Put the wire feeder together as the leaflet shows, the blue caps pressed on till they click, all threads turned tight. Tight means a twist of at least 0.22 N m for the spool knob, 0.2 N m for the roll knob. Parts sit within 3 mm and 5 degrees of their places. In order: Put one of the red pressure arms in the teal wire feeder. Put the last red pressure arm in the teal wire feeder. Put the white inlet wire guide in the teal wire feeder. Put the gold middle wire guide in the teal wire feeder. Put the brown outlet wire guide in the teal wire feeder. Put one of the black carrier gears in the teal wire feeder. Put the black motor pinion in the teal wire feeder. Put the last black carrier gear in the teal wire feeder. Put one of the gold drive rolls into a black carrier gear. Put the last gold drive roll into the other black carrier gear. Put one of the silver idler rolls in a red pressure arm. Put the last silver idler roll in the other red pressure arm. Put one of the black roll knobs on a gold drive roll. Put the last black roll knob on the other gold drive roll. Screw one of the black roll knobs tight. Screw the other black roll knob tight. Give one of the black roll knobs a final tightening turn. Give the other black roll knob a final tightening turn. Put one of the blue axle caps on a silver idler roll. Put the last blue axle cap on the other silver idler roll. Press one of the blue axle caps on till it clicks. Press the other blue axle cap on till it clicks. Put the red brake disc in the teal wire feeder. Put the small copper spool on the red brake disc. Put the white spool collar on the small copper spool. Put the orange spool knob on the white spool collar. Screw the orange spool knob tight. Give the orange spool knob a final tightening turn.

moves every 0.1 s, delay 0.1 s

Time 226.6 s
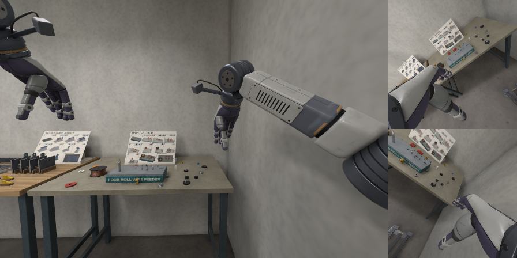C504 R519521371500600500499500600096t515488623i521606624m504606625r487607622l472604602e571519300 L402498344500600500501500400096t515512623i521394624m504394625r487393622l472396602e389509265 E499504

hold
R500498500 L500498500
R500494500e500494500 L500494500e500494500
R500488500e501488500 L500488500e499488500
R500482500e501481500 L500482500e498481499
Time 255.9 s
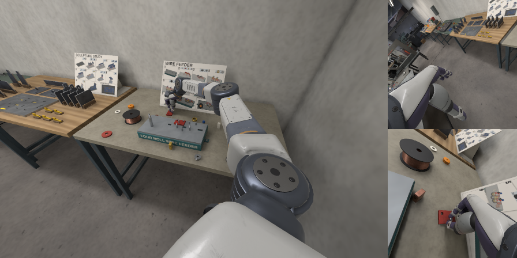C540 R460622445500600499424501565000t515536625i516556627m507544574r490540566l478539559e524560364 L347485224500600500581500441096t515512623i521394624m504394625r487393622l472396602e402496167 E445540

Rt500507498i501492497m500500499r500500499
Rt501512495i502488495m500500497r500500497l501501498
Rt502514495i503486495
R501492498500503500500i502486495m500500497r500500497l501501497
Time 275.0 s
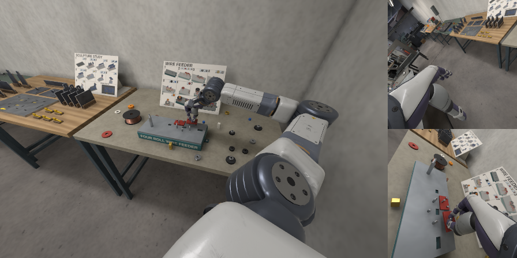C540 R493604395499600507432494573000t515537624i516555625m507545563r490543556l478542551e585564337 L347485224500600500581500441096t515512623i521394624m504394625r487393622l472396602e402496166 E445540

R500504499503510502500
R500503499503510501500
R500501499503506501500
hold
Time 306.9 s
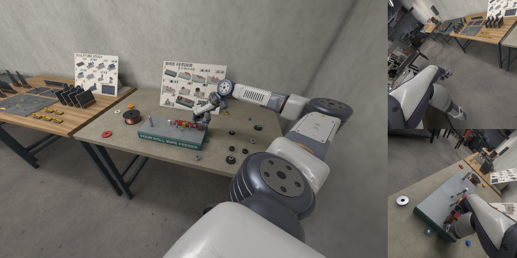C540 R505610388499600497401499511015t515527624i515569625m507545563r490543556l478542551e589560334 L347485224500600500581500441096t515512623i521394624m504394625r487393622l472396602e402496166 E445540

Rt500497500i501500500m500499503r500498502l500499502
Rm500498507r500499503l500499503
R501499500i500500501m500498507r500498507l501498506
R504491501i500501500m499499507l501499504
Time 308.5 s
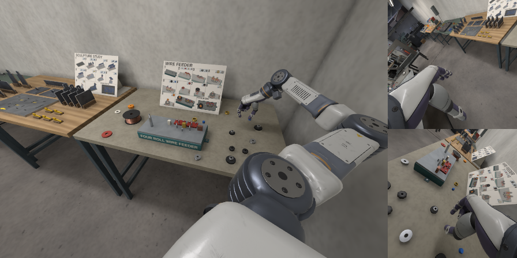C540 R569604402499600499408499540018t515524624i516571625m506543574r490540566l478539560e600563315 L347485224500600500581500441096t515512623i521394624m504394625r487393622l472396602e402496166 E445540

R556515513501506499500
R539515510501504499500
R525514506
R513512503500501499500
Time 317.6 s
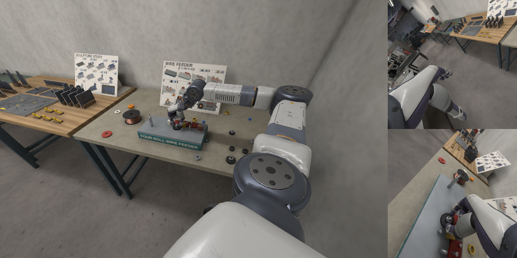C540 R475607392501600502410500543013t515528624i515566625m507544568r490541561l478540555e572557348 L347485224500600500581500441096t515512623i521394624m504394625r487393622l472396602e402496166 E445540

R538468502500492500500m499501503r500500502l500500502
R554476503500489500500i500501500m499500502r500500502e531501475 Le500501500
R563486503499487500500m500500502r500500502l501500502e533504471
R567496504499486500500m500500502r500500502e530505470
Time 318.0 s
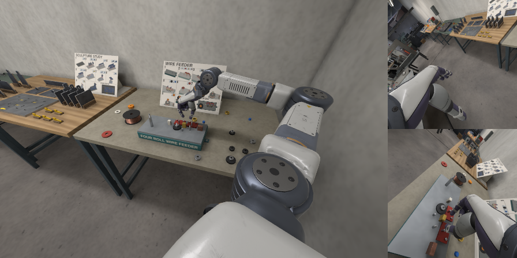C540 R494597393501600502405500531014t515527625i515567625m506544571r490541564l478540557e583556340 L347485224500600500581500441096t515512623i521394624m504394625r487393622l472396602e402496167 E445540

R569503505499485500500m500500502r500500502l500500502e526504470
R569508504499484500500m500500502r500500502e522505474
R568512504499484500500
R567516504499485500500m500499501
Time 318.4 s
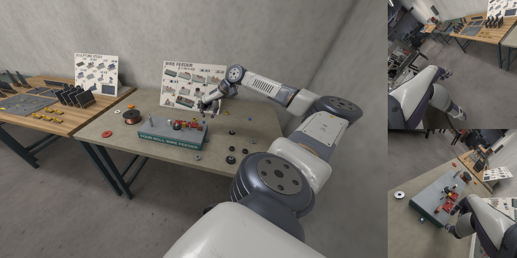C540 R520599394500600500401500511014t515527625i515568625m506544573r490541566l478540559e592558329 L347485224500600500581500441096t515512623i521394624m504394625r487393622l472396602e402496166 E446540

R564520504500487500500m500499501l501499501
R556522503500489499500
R546522503500491499500
R532519502
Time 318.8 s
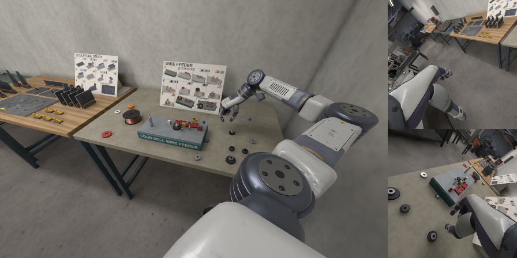C540 R541606395499600500400499497014t515527625i515568625m506543574r490541566l479539560e595559325 L347485224500600500581500441096t515512623i521394624m504394625r487393622l472396602e402496166 E445540

R520516501500497499500
R510512501
R504508501
R501505500500500500500
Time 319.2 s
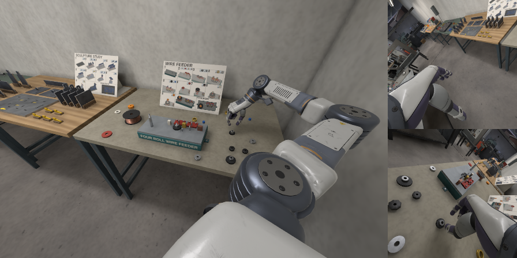C540 R548612396500600500400500493014t515527625i515568625m506543574r490540566l479539560e596560324 L347485224500600500581500441096t515512623i521394624m504394625r487393622l472396602e402496166 E445540

R500502500
R500500500
hold
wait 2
R500509499t500498500i499501501
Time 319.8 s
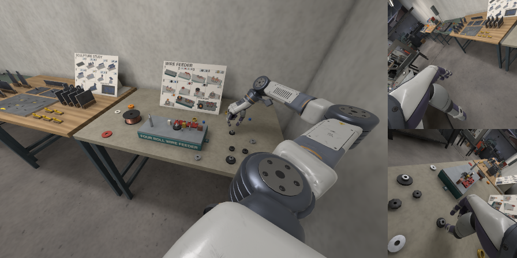C540 R548613396500600500400500493014t515527625i515568625m506543574r490540566l479539560e596560324 L347485224500600500581500441096t515512623i521394624m504394625r487393622l472396602e402496166 E445540

R501518499
R501523499
R500521500
R500516500i500499499
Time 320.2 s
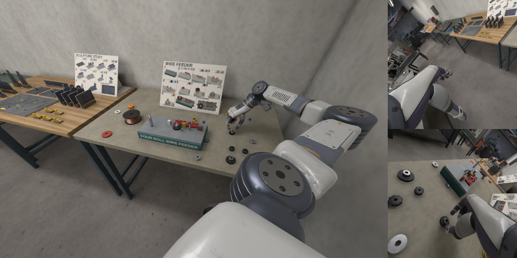C540 R549620395500600500400500493016t515525625i515569626m506543574r490540566l479539560e595561324 L347485224500600500581500441096t515512623i521394624m504394625r487393622l472396602e402496166 E445540

R500510500
R500505499
hold
hold
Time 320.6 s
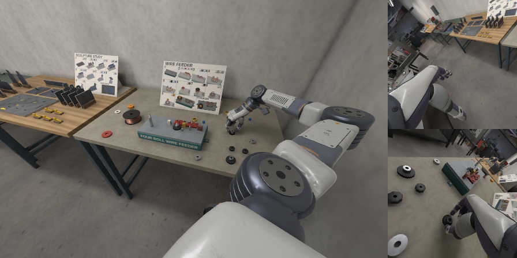C540 R549623395500600500400500493016t515525624i515568625m506543574r490540566l479539560e595561324 L347485224500600500581500441096t515512623i521394624m504394625r487393622l472396602e402496166 E445540

hold
Rt500506500i500496500
hold
Ri500496500
Rt500505500i500496500
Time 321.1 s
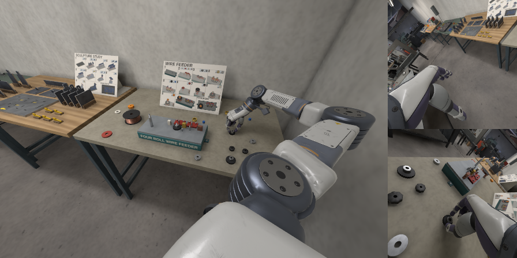C540 R549623395500600500400500493008t515530625i515565625m506543574r490540566l479539560e595561324 L347485224500600500581500441096t515512623i521394624m504394625r487393622l472396602e402496166 E445540

Rt500505500i500496500
Rt500505500i500496500
Rt500503499i500497499
Rt501506498i501493498m500500498r500500498l500501498
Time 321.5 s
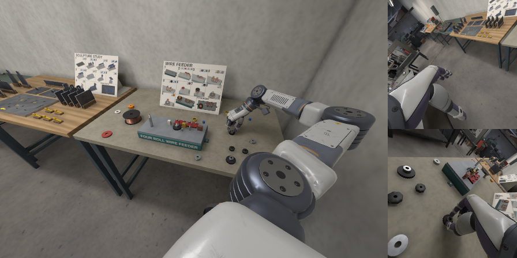C540 R549623395500600500400500493005t515533625i515563626m506543574r490540566l479539560e595561324 L347485224500600500581500441096t515512623i521394624m504394625r487393622l472396602e402496166 E445540

Rt501510497i501490497m500500497r500500497l501500497
Rt501510497m500500497l501500497
R498493500t501511497i501490497m500500497r500500497l501500497
R496481500500499500500m500500497r500500497e500502500
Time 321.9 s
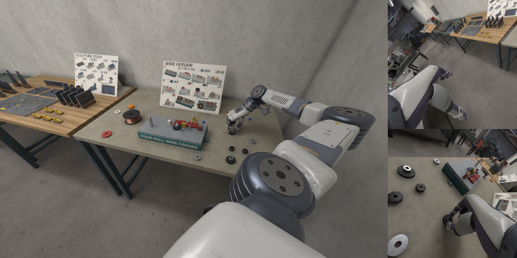C540 R548622395500600500400500493004t515534624i515561625m506543571r490540563l479539556e595561324 L347485224500600500581500441096t515512623i521394624m504394625r487393622l472396602e402496166 E445540

R484470498500496500500m500500497r500500497l500500498
R466463495500493500500m500500497r500500497l500500498
R448463493500490500500
R439467491500488500500m500500497r500501497l500501498
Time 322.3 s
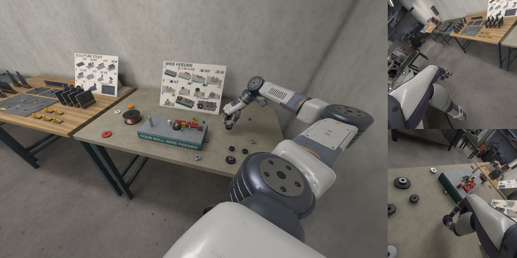C540 R537609394500600500401500485004t514534625i515561625m507544567r490540559l479539554e593560328 L347485224500600500581500441096t515512623i521394624m504394625r487393622l472396602e402496166 E445540

R434474491499487500500
R431480490499486500500m500500497l500501498
R430485490500486500500t502510497m500501498r499501498l500501499
R429489490500486500500
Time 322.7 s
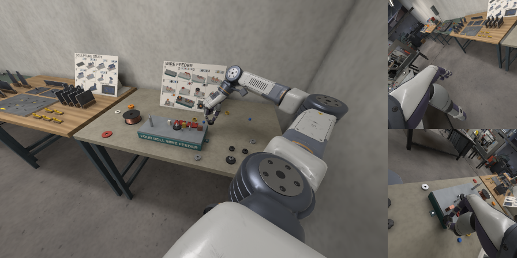C540 R514601391500600500405500469004t514534624i515562625m507544564r490541557l479541552e586559336 L347485224500600500581500441096t515512623i521394624m504394625r487393622l472396602e402496166 E445540

R432495490500488500500
R438501491500490501500m500501499r500502499l500501499
R452507493500493501500
R468511495500496501500
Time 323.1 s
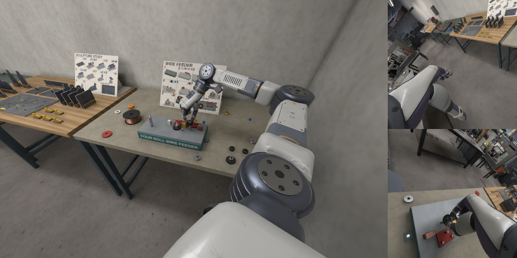C540 R489600387500600500411500455005t515534624i515562625m507545563r490543556l478542551e572557349 L347485224500600500581500441096t515512623i521394624m504394625r487393622l472396602e402496166 E446540

R482512497
R492511499
R497508500
R500504500
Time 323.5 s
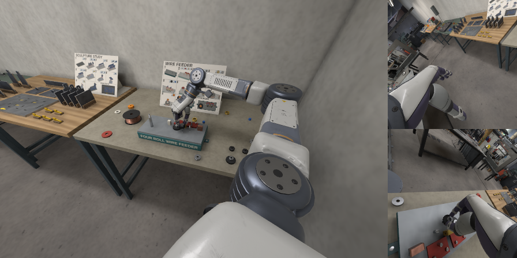C540 R481605386500600500412500453005t515534624i515562625m507545563r490543555l478542550e566557353 L347485224500600500581500441096t515512623i521394624m504394625r487393622l472396602e402496166 E445540

hold
hold
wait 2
R500501500
R500503500
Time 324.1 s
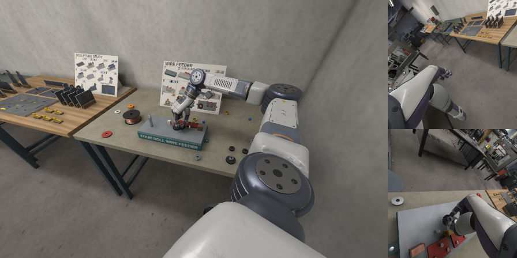C540 R482605386500600500412500453005t515534624i515562625m507545563r490543555l478542550e566557352 L347485224500600500581500441096t515512623i521394624m504394625r487393622l472396602e402496166 E445540

R501505500
R501506500
R500506500
R500506500
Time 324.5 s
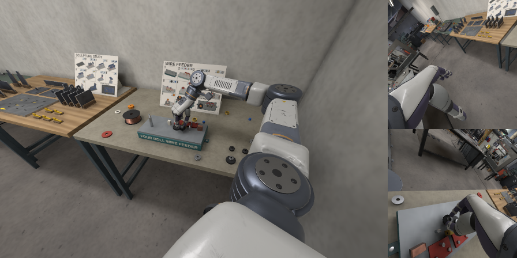C540 R482607386500600500412500453005t515534624i515562625m507545563r490543555l478542550e566557352 L347485224500600500581500441096t515512623i521394624m504394625r487393622l472396602e402496166 E445540

R500506500
R500506500
R500506500
R500506500
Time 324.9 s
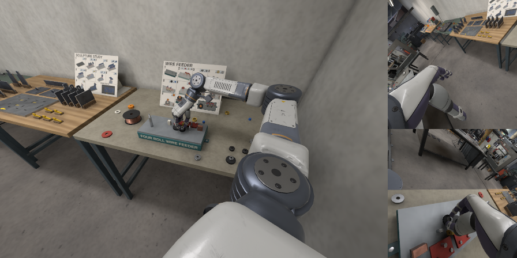C540 R482609386500600500412500453005t515534624i515562625m507545563r490543555l478542550e566557352 L347485224500600500581500441096t515512623i521394624m504394625r487393622l472396602e402496166 E445540

R500505500
hold
hold
hold
Rt501505499i501495499
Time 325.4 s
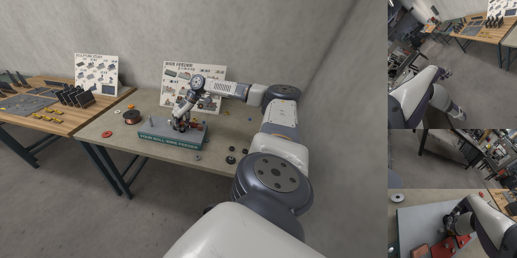C540 R482611386500600500412500453005t515534624i515562625m507545563r490543555l478542550e566557353 L347485224500600500581500441096t515512623i521394624m504394625r487393622l472396602e402496166 E445540

Rt500501500i500499500
Rt500498500i500502500
Rt500496500i500504500
hold
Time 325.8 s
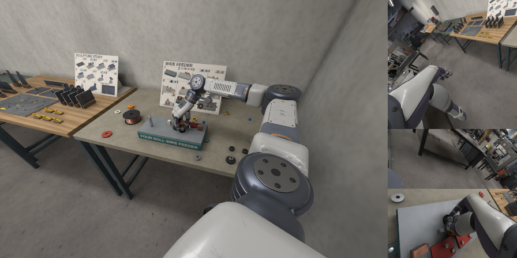C540 R482611386500600500412500453008t515531625i515564625m507545563r490543555l478542550e566557353 L347485224500600500581500441096t515512623i521394624m504394625r487393622l472396602e402496166 E445540

Rt500496500m500500501r500499501l500500501
Rm500499505r500498504l500498504
Rm500498507l501497504
R501493499500499500500m500497505r500498506l501499503
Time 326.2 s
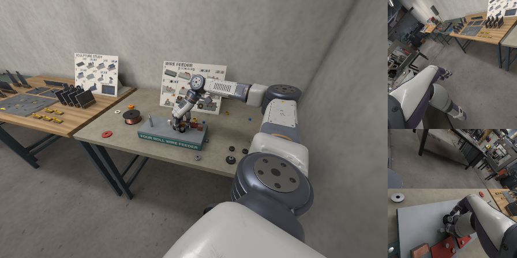C540 R482611386500600500412500453012t515528625i515566626m507544567r490541559l478540554e566557353 L347485224500600500581500441096t515512623i521394624m504394625r487393622l472396602e402496166 E445540

R503481498m500500502r500500504l500500502
R512471492500498500500m500500502r500500504l500500502
R527466482500496500500r500500502
R543472472500494500500m499500502r500500502l500500502
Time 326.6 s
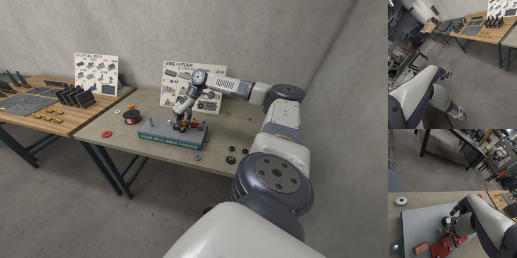C540 R487601383500600500413500450012t515528625i515566626m507543570r490541564l478540556e571557350 L347485224500600500581500441096t515512623i521394624m504394625r487393622l472396602e402496166 E445540

R554483465500493500500m499500502r500500502e543506467 Le501500500
R559496462499493500500m500500502l501500502e546509460
R560505460499492500500m500500502r500499501e545510455
R560512461499492499500m500500502e541508452
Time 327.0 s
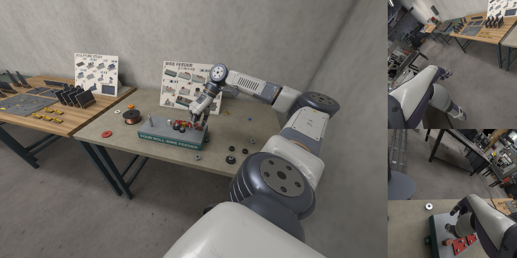C540 R505597371499600500418500443012t515528625i515566626m506543572r490541566l478540558e583558340 L347485224500600500581500441096t515512623i521394624m504394625r487393622l472396602e402496166 E445540

R560517461500492499500m500501502l500500501e538509448
R556521463500493500500
R549524467499494500500
R537522475499495500500
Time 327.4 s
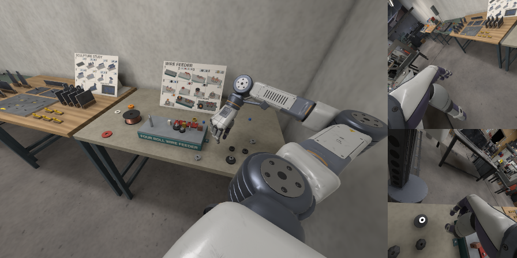C540 R527604356499600501424500435012t515528625i515566626m506544574r490540566l479540559e598562319 L347485224500600500581500441096t515512623i521394624m504394625r487393622l472396602e402496166 E446540

R525519484
R514515491
R507512496
R503508498
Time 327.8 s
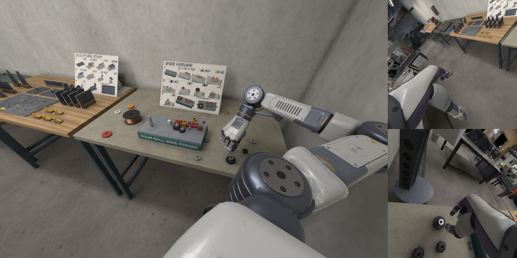C540 R537612349499600500426500433012t515528625i515566626m506544574r490540566l478540559e604563307 L347485224500600500581500441096t515512623i521394624m504394625r487393622l472396602e402496166 E446540

hold
hold
hold
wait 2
R500509500500500499500t500497500i499503500
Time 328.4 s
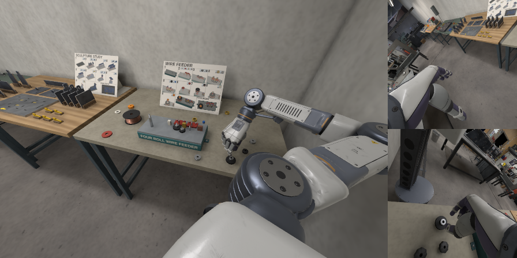C540 R537613349500600500426500433012t515528625i515566626m506544574r490540566l478540559e604563307 L347485224500600500581500441096t515512623i521394624m504394625r487393622l472396602e402496166 E445540

R500517500e499503502
R501523499i500502500e499505501
R501521500
R501517500
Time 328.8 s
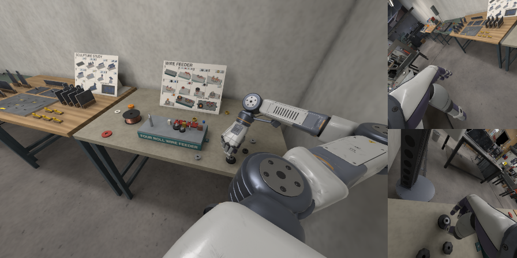C540 R537620349501600500426500433017t514525625i515569626m506544575r490540566l478540559e604563307 L347485224500600500581500441096t515512623i521394624m504394625r487393622l472396602e402496167 E446540

R500511500
hold
R499502500
hold
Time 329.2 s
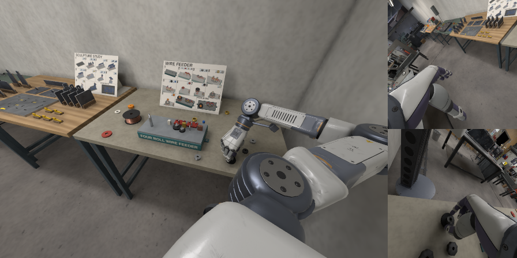C540 R537622349500600500426500433017t514525625i515569626m506544575r490540566l478540559e604563307 L347485224500600500581500441096t515512623i521394624m504394625r487393622l472396602e402496167 E445540

R500500500
hold
Rt501507500i500494500
hold
Rt500506500i500494500
Rt500505500i500494500
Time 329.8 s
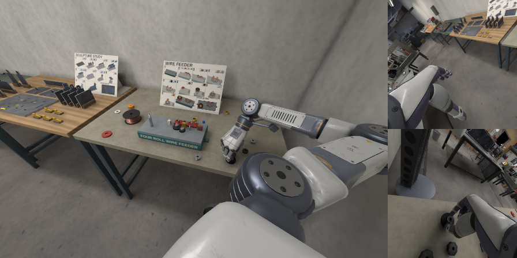C540 R537622349500600500426500433010t515530625i515565626m506544575r490540566l478540559e604563307 L347485224500600500581500441096t515512623i521394624m504394625r487393622l472396602e402496167 E445540

Rt500501499i500498499
Rt501505498i501494498m500500499
Rt501510497i502490497m500500497r500500497l500500498
Rt501512497i502489497l501500497
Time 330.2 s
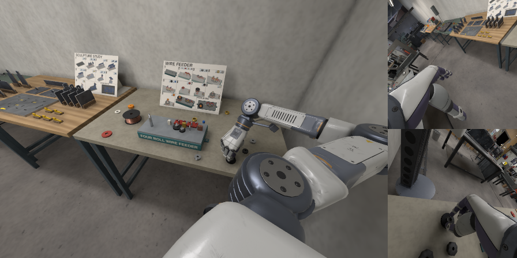C540 R537622349500600500426500433007t515531624i515562625m506544574r490540566l478540559e604563307 L347485224500600500581500441096t515512623i521394624m504394625r487393622l472396602e402496167 E445540

R499494501m500500497r500500497
R498483501t501512497i501489497m500500497r500500497l501501498
R491471507i501489496m500500497r500500497l500500498
R479462516500501500500m500500497r500500497l500500498
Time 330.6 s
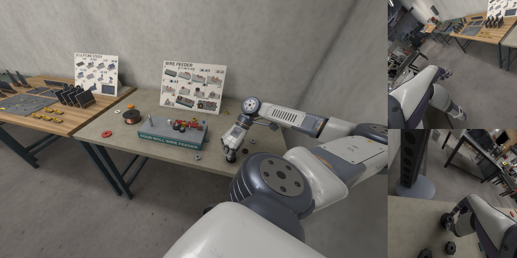C540 R537619350500600500426500433006t515532624i516562626m507544570r490540562l479540556e603563308 L347485224500600500581500441096t515512623i521394624m504394625r487393622l472396602e402496166 E445540

R467460527
R458465534499502500500m500500497r500501497l500501498e475497548
R453472539499502500500e469497552
R450477541500502500500i502489497m500500497l500501498e464494552
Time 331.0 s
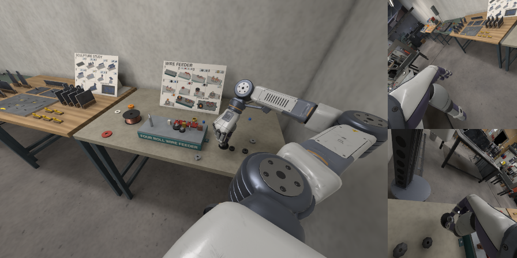C540 R524605360500600499425500434006t515532624i515562625m507544567r490540558l479541553e594561326 L347485224500600500581500441096t515512623i521394624m504394625r487393622l472396602e402496166 E446540

R450482541501502500500e460492549
R449486541501503500500m500500497r500501499l500501498
R451491539
R458497534
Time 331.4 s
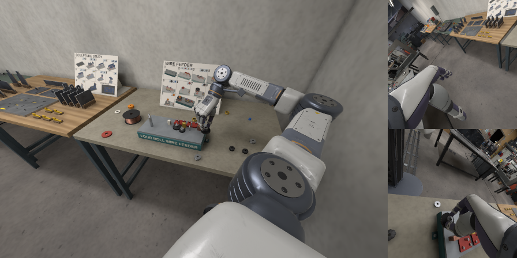C540 R507598375500600500423500436006t515532624i516562626m507544564r490541557l478541552e582559340 L347485224500600500581500441096t515512623i521394624m504394625r487393622l472396602e402496166 E445540

R467502527500501501500m500501500r499501499
R478504519
R487506511
R494506505
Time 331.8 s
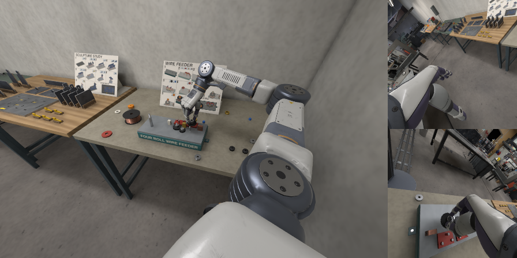C540 R492598386500600499422499437006t516533624i516562626m507545563r490542556l478542551e568556351 L347485224500600500581500441096t515512623i521394624m504394625r487393622l472396602e403496166 E446540

R497505502
R499503501501500500500
hold
hold
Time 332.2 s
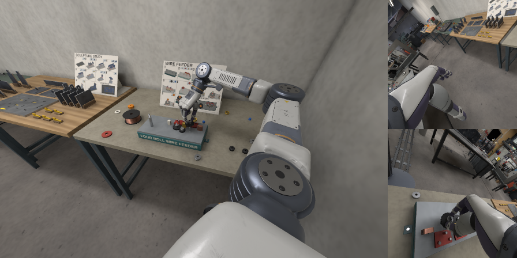C540 R491600388500600500422500437006t516533624i516562626m507545563r490542556l478542551e567556352 L347485224500600500581500441096t515512623i521394624m504394625r487393622l472396602e402496166 E445540

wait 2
R500500500
R500502500501500500500
R501505500
R501506500
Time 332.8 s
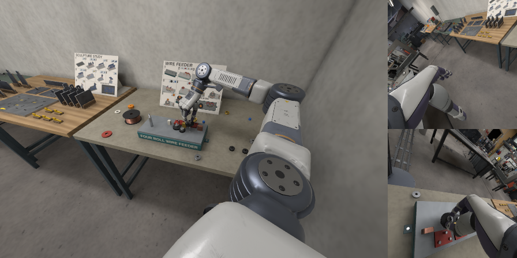C540 R491601388500600500422500437006t516533624i516562626m507545563r490542556l478542551e567556352 L347485224500600500581500441096t515512623i521394624m504394625r487393622l472396602e402496166 E445540

R500506500
R500505500
R500505499
R500505499
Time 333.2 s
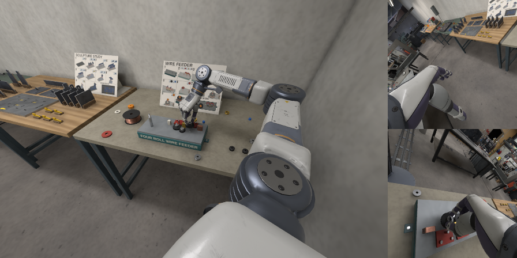C540 R491603388500600501422500437006t516533624i516562626m507545563r490542556l478542551e568557351 L347485224500600500581500441096t515512623i521394624m504394625r487393622l472396602e402496166 E445540

R500505499
R500505500
R500505500
R500506500
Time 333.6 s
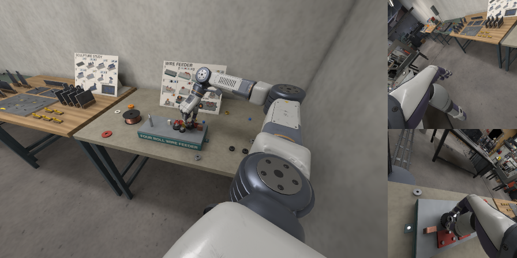C540 R491605387500600501422500437006t516533624i516562626m507545563r490542556l478542551e568557351 L347485224500600500581500441096t515512623i521394624m504394625r487393622l472396602e402496166 E445540

R500506500
R500506500
R500505500
R500505500
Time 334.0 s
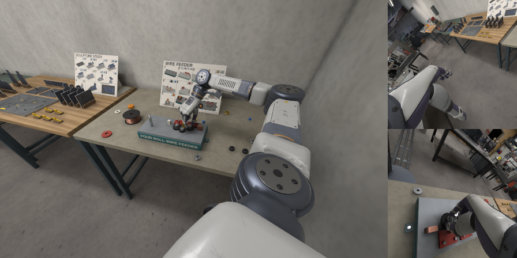C540 R491607387500600501422500437006t516533624i516562626m507545563r490542556l478542551e568557351 L347485224500600500581500441096t515512623i521394624m504394625r487393622l472396602e402496166 E445540

R500505500
R500505500
R500504500
hold
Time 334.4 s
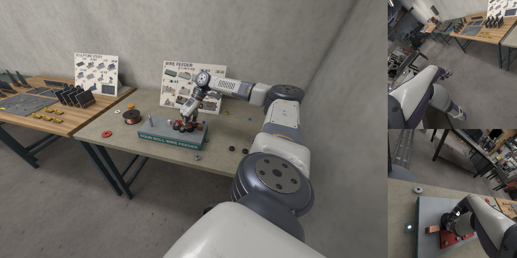C540 R491610387500600501422500437006t516533624i516562626m507545563r490542556l478542551e568557352 L347485224500600500581500441096t515512623i521394624m504394625r487393622l472396602e402496166 E445540

hold
R500500500
hold
Rt501508497i501491497r500501500
Rt500503499i500497499
Rt500499500i500501500r500499500
Rt500497500i500503500r500499500
Rt500495500i500505500
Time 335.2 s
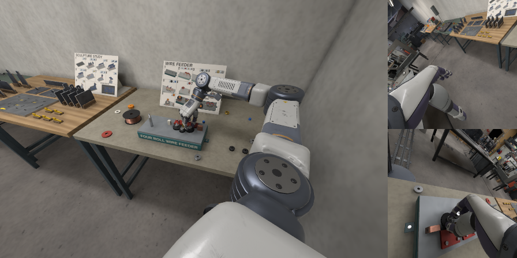C540 R491610388500600501422500437008t515531624i515563626m507545563r490542556l478542551e567557352 L347485224500600500581500441096t515512623i521394624m504394625r487393622l472396602e402496166 E445540

hold
Ri500502500m500499504r500499502l500499501
Rm500498507r500499506l501498505
R500498500500501500500m500498508r500499505l500498504
